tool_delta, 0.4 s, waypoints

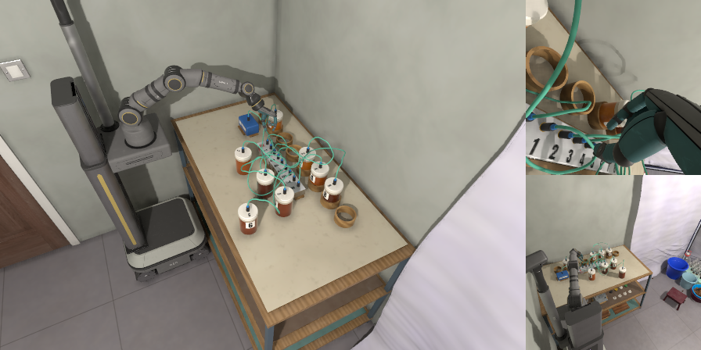R 37 1004 1244, 2 92 -39, 100 -1 1, 13, tips 13 21 105, 13 57 105, 5 37 62. Base. Camera 1187, 0 73 68, 100 0 0

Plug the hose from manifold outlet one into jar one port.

R492494481500498492509t500492500i500508500m500499499
